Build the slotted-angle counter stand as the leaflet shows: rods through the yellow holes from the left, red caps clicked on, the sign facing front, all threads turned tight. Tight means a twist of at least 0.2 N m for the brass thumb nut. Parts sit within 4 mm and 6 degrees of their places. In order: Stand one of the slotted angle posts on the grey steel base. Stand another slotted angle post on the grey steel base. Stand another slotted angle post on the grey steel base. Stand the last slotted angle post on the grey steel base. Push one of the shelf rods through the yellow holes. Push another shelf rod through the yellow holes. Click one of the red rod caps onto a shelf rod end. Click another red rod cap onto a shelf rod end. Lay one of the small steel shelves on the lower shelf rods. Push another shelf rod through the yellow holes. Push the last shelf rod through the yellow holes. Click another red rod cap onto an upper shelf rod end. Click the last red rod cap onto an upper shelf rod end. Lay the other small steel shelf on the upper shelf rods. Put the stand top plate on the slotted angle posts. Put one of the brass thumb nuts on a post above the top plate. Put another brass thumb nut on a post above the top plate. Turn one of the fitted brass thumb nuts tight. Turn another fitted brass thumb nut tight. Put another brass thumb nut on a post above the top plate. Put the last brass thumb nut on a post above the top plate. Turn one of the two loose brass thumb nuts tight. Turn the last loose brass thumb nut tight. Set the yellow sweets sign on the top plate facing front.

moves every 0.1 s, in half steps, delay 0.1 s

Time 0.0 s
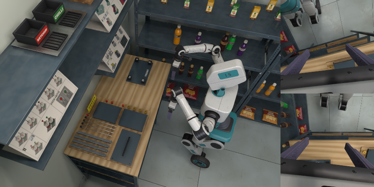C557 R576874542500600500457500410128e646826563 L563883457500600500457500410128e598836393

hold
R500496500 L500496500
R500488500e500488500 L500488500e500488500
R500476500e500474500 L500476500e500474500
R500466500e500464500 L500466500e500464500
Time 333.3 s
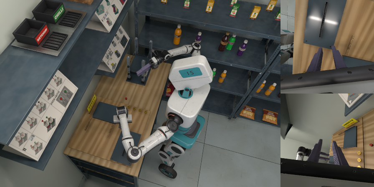C557 R496851519417520447498593537035e617852588 L471900431500600500400500493033e493838359

R488562481508488533500
R490570483512490533500
R494576481517490530500
R496580480523490528500
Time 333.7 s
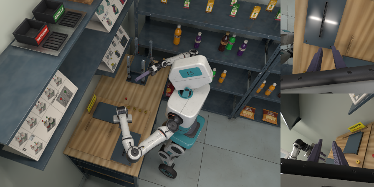C557 R493866515420505441473586544035e616873583 L471900431500600500400500493033e493838359

R498582480525492526500
R498580478527492523500
R496578478529492523500
R494576481530492521500
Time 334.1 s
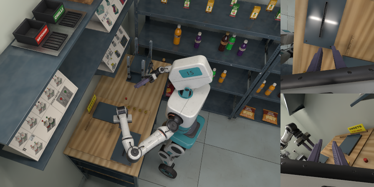C557 R493884510423502436455569557035e616892573 L471900430500600500400500493033e493838359

R492576483532494519500
R490576485532496519500
R489574491532498517500
R484572504533506511500
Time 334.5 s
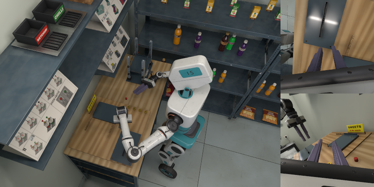C557 R490900507424507435445546569035e615901566 L471900430500600500400500493033e493838359

R483568514533512507500
R480562524533516505500
R479560530530520503500
R478558537530522503500e495488511
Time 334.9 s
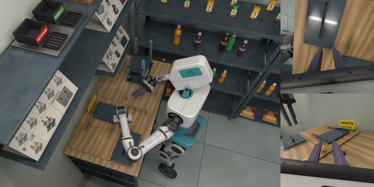C557 R486915512417519447452525584035e614899567 L471900431500600500400500493033e493838359

R476556539530520503500e500518484
R472558539531518505500
R470560539529518505500
R480536524519512504500
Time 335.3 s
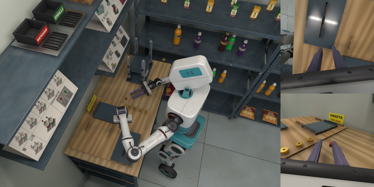C557 R480928520410525465464503593035e614906561 L471900430500600500400500493033e493839359

R493514509
hold
hold
R475506491
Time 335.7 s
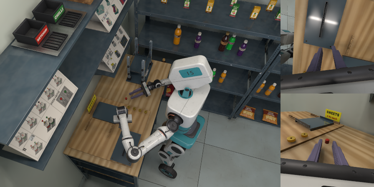C557 R479929521409526467466500594035e614907559 L471900431500600500400500493033e493839359

R450514483
R450514483
R463510488
R481506494
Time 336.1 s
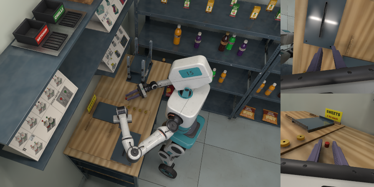C557 R469932518409526467466500594035e604909556 L471900430500600500400500493033e493839359

hold
R500502500
R500500500500500500465
hold
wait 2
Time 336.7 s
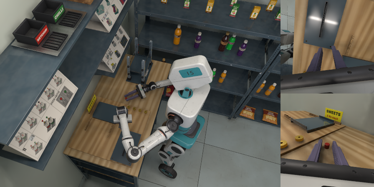C557 R468932517409526467466500594034e603909555 L471900431500600500400500493033e493839359

hold
hold
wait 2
R500466500 L515496549513498491468
R504434502498502500500 L531490599524496481500e478462537
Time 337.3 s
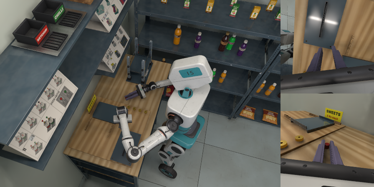C557 R469932517409526467466500594017e603909555 L472900432501600501400501493033e492838360

R529436511491508495500 L534488615528496477500e479442544
R558452520483516492500 L534486613530496479500e481458544
R583462523477518492500 L534486613530496479500e478482543
R595464522473518495500 L534486615530494479500e476496543
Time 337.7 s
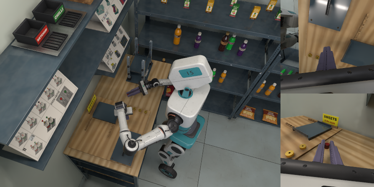C557 R478918520408527472474510596017e616914549 L480898457517596522402519492000e486829371

R599462522474518497500 L534484615532494479500e477504545
R597462526474516499500 L534484613532496477500
R587468543472512499500 L534484613532496477500
R577476564468510497500 L532484615530496479500
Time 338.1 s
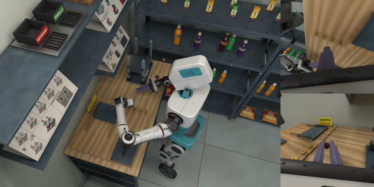C557 R500910526405525479487530595017e638912547 L487895482532585543407538495000e481831381

R565480580466506498500e582412574 L532482615530494479500
R555482583468504497500e568382595 L532482609530494479500
R538484572474504499500e545382584 L523486586524496483500
R524488558482502500500e527424543 L517488565519496488500
